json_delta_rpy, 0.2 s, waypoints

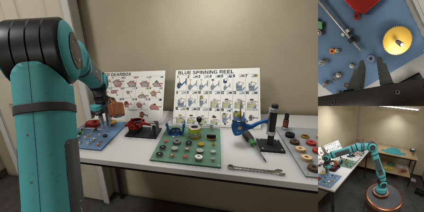R 737 342 36, 0 0 -100, 93 -37 0, 24. Base. Camera -18 -216 430, 89 31 -33, 31 -95 -7

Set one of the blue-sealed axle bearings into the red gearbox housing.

{"arm": {"position": {"x": 1.7, "y": -2.2, "z": -7.8}, "rotation": {"roll": 0.0, "pitch": 0.0, "yaw": -2.1}}, "base": {"forward": 0.0, "left": -0.3, "turn_left": 0.0}}
